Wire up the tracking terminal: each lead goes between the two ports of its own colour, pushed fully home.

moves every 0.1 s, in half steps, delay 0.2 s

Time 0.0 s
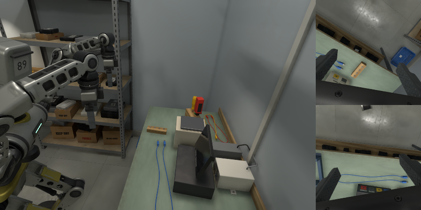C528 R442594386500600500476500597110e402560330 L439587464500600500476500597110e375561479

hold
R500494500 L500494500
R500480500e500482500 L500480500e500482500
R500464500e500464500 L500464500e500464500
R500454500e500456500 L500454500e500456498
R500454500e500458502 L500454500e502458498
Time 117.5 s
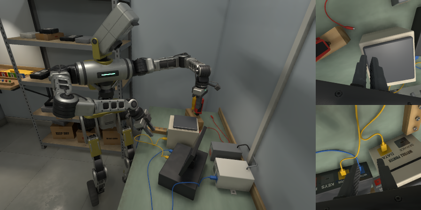C528 R495646436556582511522472594033e406584391 L569619469504600500438502422008e546571537

R424436425533510492500 L589504578503530493505
R424436425535508491500 L582514584501530496500
R426436425535508491500 L574522587501530496500
R432440432531508490500 L567532593501530494500
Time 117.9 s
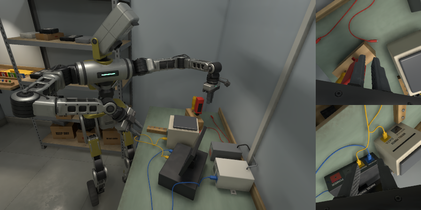C528 R479632420561574527526448582033e376580385 L588620486507600500422505437013e544575544

R439448441527506491500 L560540596501528494505
R455462456519504494500 L553546596499528496500
R472474469513504495500 L549552592499530496500e483526528
R487486484 L546560591499530494500e482526524
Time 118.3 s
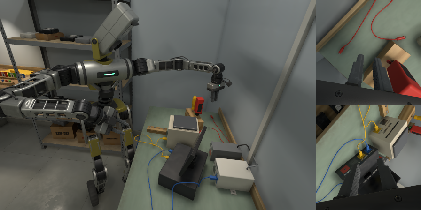C528 R466621408567564537525433570033e359583388 L600627504510600498412508453018e541579551

R495496495502500500500 L541568584499530494505e487518519
L532582569499530496500
L523596555499528496500
L515596534499524496500e508488490
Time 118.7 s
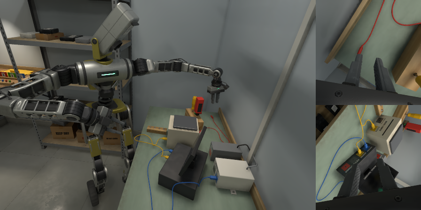C528 R463618405568561539525430566033e354584390 L610643525512599495403510476023e538584556

L508588521499518496500e516486478
L504568511500510498500e515490475
L503546504500504498500
L500524500
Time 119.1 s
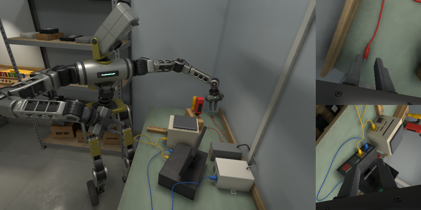C528 R464618405568561539525430566033e354584390 L612662530513599492401512489023e540582552

hold
hold
hold
hold
hold
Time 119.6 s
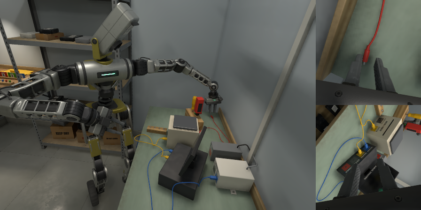C528 R464618405568561539525430566033e354584390 L612665530513599492401513490023e541582550

L500498500
hold
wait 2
L504508501
L506518501
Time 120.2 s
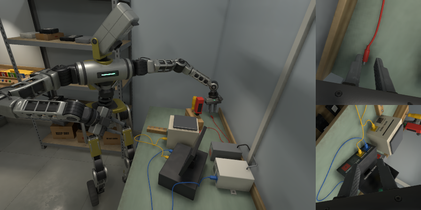C528 R464618405568561539525430566033e354584390 L612665530513599492401513490023e541582550

L508528500
L510532500e513512465
L508532500e511518471
Re500494500 L504528499e504518479
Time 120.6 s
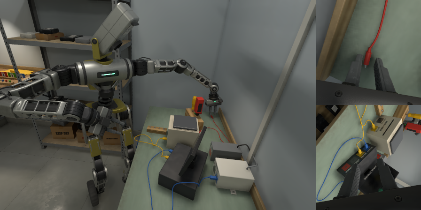C528 R464618405568561539525430566033e354584390 L614670530513599492401512490023e544582544

L502520498
L498514500
L500506500
L500502502
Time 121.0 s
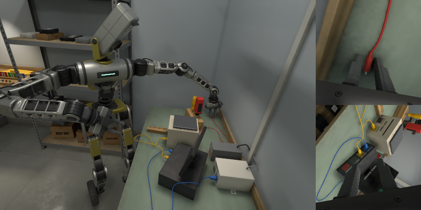C528 R464618405568561539525430566033e354583390 L615675530513599492401512490023e545585541

hold
L500500500500500500477
hold
hold
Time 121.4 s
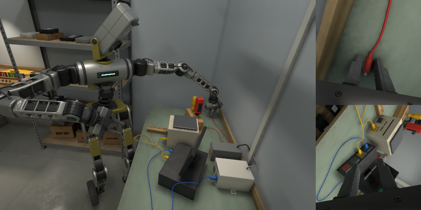C528 R464618405568561539525430566033e354583390 L615675530513599492401512490011e545585541

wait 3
L500472498
L498442490500506500500
L494426458498520500500
L489424423496536501500
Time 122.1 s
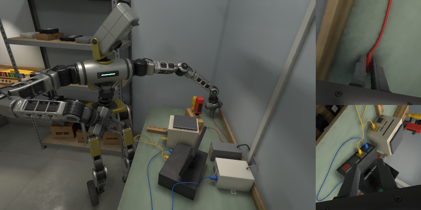C528 R464618405568561539525430566033e354583390 L615671530513599492401513490010e544583545

L487426403496546501500
L484430397496550501500
L481436394496552501500
L479442390496552501500
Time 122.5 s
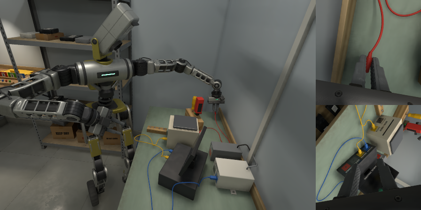C528 R464618405568561539525430566033e354583390 L612655513510599486402513518010e543580547

L472450389494552501500
L466460386494554503500
L457474386494556503500
L449490388494556503500
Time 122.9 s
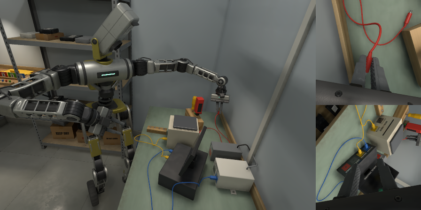C528 R464618405568561539525430566033e354583390 L607643489503598480417514554010e546578538

L444504391496554503500
L438514394496552503500e510496435
L435522397497552505500
L433526399497550505500
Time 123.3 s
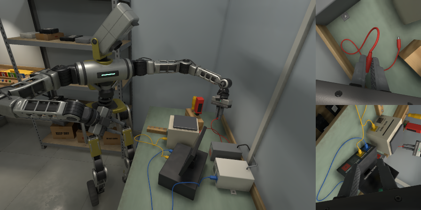C528 R464618405568562539525430566033e354583390 L595641464492597479446514583010e549577525

L434530401497550505500
L434532403496550503500
L437538406498548500500
L442548411500542498500
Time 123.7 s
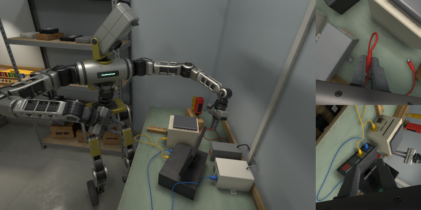C528 R464618405568562539525430566033e354583390 L581647442481596482482515597010e549580507

L461568438498528490500
L483580467499514482500
L498570488497504482500e496518489
L503548495497500486500
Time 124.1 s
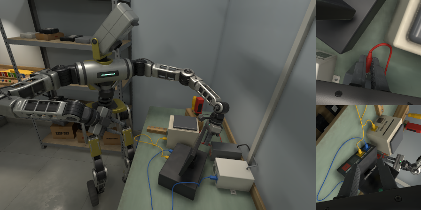C528 R464618405568561539525430566033e354583390 L570660426481597487509515598010e546587493

L504524499
hold
hold
hold
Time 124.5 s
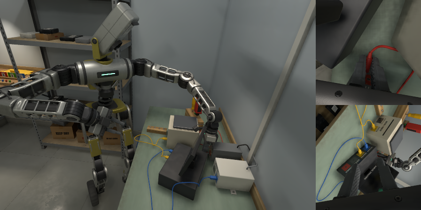C528 R464618405568561539525430566033e354583390 L571669425489598485511516598010e545588492

L500502510500498500500
L501502516
L504502511
L507500505
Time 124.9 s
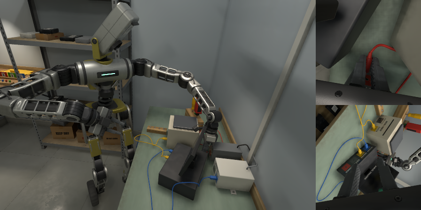C528 R464618405568561539525430566033e354583390 L571669427489598485510516598010e546588494

L508500500
L508500498
L508500500
L510500500500500498500
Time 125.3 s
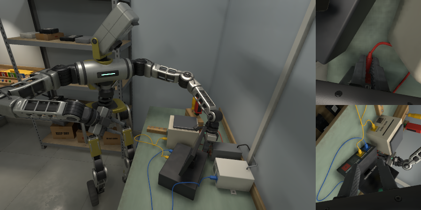C528 R464618405568561539525430566033e354583390 L572669427489598485510516598010e546588494

L510498500
L512498500
R502500500
L509500502502498498500
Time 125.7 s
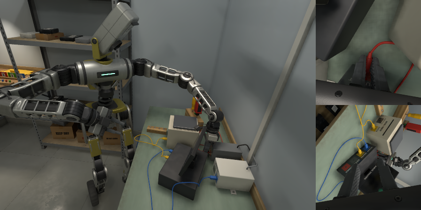C528 R463618405568561539525430566033e354583390 L574669427489598485511516598010e545589493

hold
hold
L513500504499498496500
L519498504
L522496506501498494500
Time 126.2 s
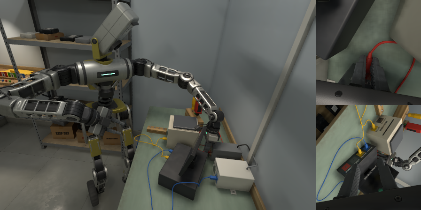C528 R464618405568561539525430566033e354583390 L574669427489598485510516598010e545589493

L524496508501496494500
L522494508
hold
hold
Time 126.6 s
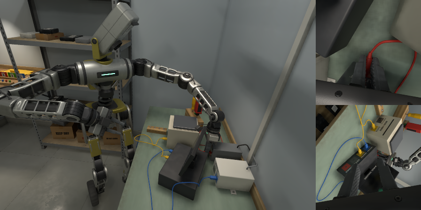C528 R464618405568561539525429566033e354583390 L575669427490598485510516598010e545589492

L505498503502498498500
L494502501502500500500
L492502500
L492502502
L492502502500500502500
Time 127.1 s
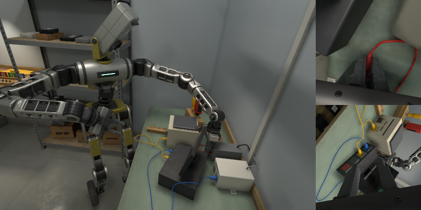C528 R464618405568561539525430566033e354583390 L575669427490598485510516598010e545589492

hold
hold
L496500503500500502520
L498500502
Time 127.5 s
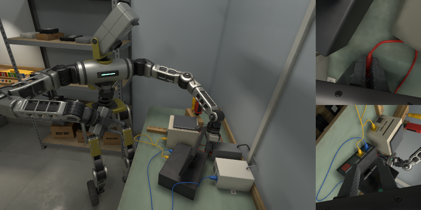C528 R464618405568561539525430566033e354583390 L575669427491598485510516598010e545589493

L502498502
hold
L500500500
hold
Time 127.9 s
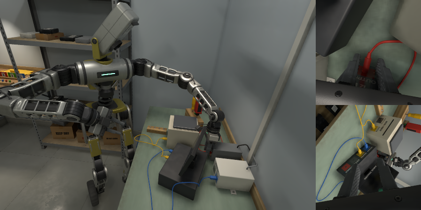C528 R464618405568561539525430566033e354583390 L575669427490598485510516598030e545589493

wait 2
L498470502
L495438505502496500500
L497406517508484498500
L502390530514470497497
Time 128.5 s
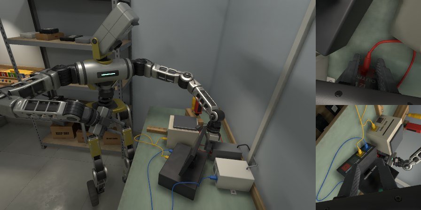C528 R464618405568561539525430566033e354583390 L575666427490598485510516598030e546588494

L506394550518456499500
L508414572520450500500
L513442595523448502500e504464562
L514470613523448504500
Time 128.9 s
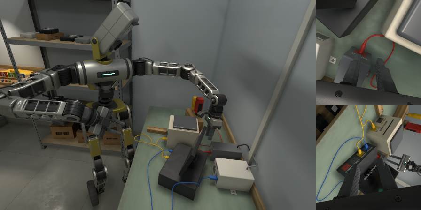C528 R464618405568561539525430566033e354583390 L575642436494600494484505599027e549574505

L513500620522448506500
L512526614522448508500
L508558594520448510497
L506586570520450510500
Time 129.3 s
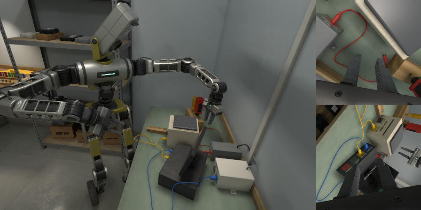C528 R464618405568561539525430566033e354583390 L578638460491599507448489584027e549573520

L503596546516458509500
L499592529512468508500
L499572515505480505500
L501550506502492502500
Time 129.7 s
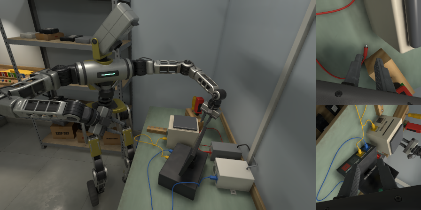C528 R464618405568561539525430566033e354583390 L579656474480597515424475559024e550579519

L500524502e500504490
L500508500e499496496
hold
hold
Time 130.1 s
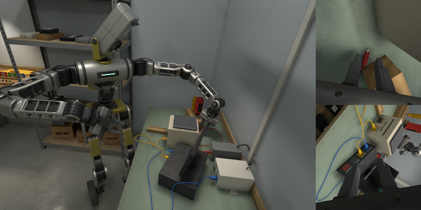C528 R464618405568562539525430566033e354583390 L579665476477596516420472554024e550582517

L498508500500500500495
L494516501
L492526502498500500500
L490532502
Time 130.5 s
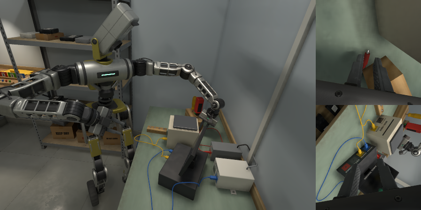C528 R464618405568561539525430566033e354583390 L578667476477596516420472554019e550582516

L493532503
L494526501
L498518500
L498512500
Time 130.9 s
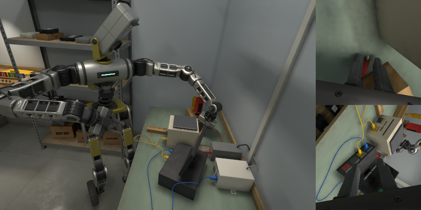C528 R464618405568561539525430566033e354583390 L577673476477596515421472554019e550585516

L500506500
hold
L500504500
L500504500500500500481
hold
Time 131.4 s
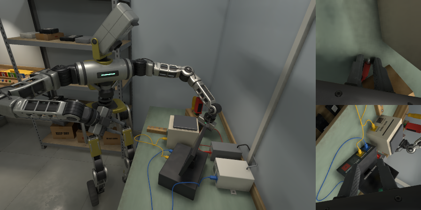C528 R464618405568561539525430566033e354583390 L577675476477596515421473554019e549585515

hold
hold
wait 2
L500472498500498500500
L499440494500496500500
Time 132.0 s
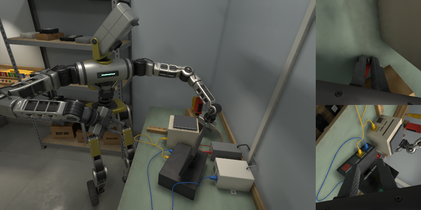C528 R464618405568561539525430566033e354583390 L577675476477596515421473554010e549585515

L501410475503482504500
L501396453506468509500
L499390435506460511500
L496394429504456511500e497468452
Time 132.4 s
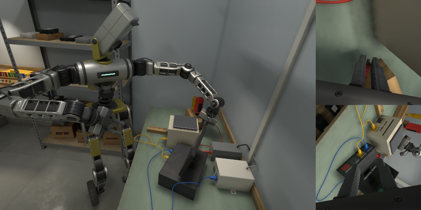C528 R464618405568561539525430566033e354583390 L577657471473595514415469543010e550580516

L486402419503454514500e495470442
L478410410503452514500
L465424403503452514500
L450438400500452512500
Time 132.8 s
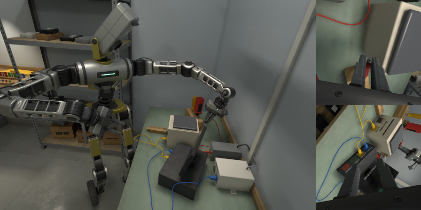C528 R464618405568561539525430566033e354583390 L575638456462592506409461515010e549575507

R507502505 L427452406498452513500
R514502509 L409464420497450515500
R521504514 L394476439495448515500e508484549
R527506515 L383486454494448513500
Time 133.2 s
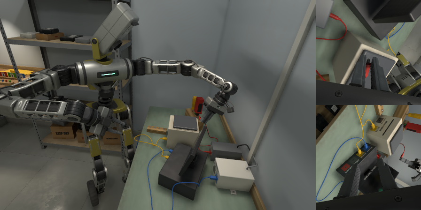C528 R465619406568561539525430566033e355583389 L562625435453588490414452482010e548571499

R528506517 L377496465494452511500
R528506517 L376502471492454512500
R528510517 L379508473490452512500
R528512517 L382512472490454510500
